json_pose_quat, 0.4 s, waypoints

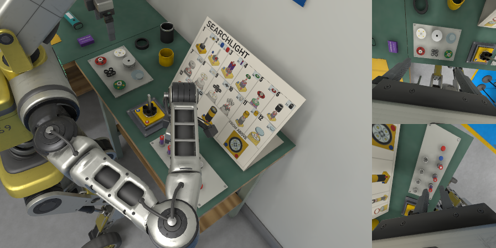R 322 -251 134, 0 0 -100, -74 -68 0, 27. L 295 215 216, 0 0 -100, 0 -100 0, 110. Base. Camera 89 -610 860, 32 46 -83, 87 -49 6
{"right": {"position": [0.322, -0.251, 0.134], "rotation": [0.001, 0.915, -0.403, -0.001], "gripper": 0.027}, "left": {"position": [0.295, 0.215, 0.216], "rotation": [0.000, 1.000, 0.001, 0.001], "gripper": 0.110}, "base": [0.000, 0.000, 0.000]}

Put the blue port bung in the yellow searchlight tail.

{"right": {"position": [0.330, -0.305, 0.085], "rotation": [0.000, 0.804, -0.594, -0.003]}}
